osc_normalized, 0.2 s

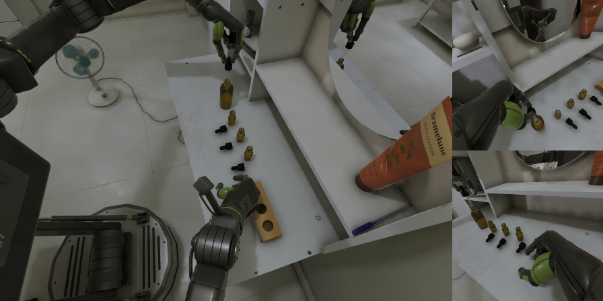R 499 55 55, -19 64 -75, 96 29 0, 17, tips 15 24 124, 15 69 125, 6 43 74, -10 40 66, -22 39 60. L 552 369 192, -1 -35 -94, -100 6 -1, 0, tips 15 -36 124, 16 -59 125, 6 -44 73, -10 -41 65, -21 -39 58. Base. Camera 428 -161 594, 13 50 -86, 98 -19 4

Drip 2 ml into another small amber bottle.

[0.000, 0.000, 0.000, 0.000, 0.000, 0.000, 0.64, 0.000, 0.000, 0.000, 0.000, 0.000, 0.000, 0.000, 0.000, 0.000, 0.000, 0.000, 0.000, 0.000, 0.000, 0.000, 0.002, -0.019, 0.242, 0.000, 0.025, 0.000, 1.00, 0.000, 0.000, 0.000, 0.000, 0.000, 0.000, 0.000, 0.000, 0.000, 0.000, 0.000, 0.000, 0.000, 0.000, 0.000, 0.000, 0.000, 0.000]
